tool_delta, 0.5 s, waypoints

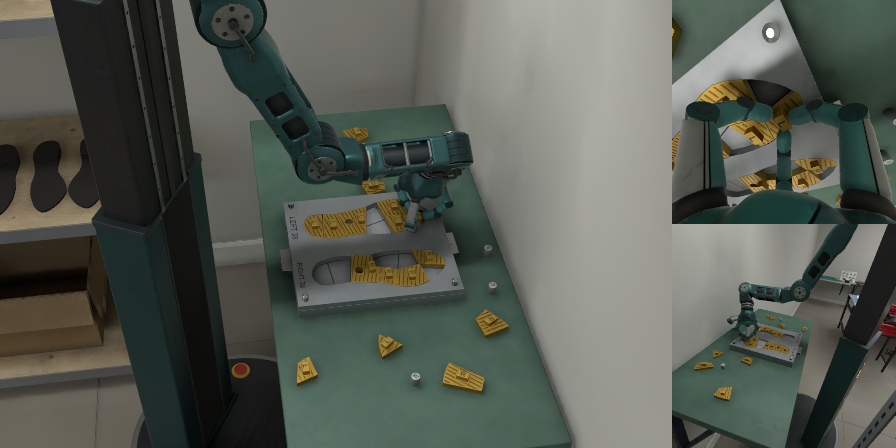R 171 1307 1346, -1 100 0, 62 1 -79, 24, tips 0 -23 136, 13 8 136, -20 11 136. Base. Camera 1339, 0 70 71, 100 0 0

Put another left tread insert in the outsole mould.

R498500470500500500515t500495501i510506500m495503500 B500500500
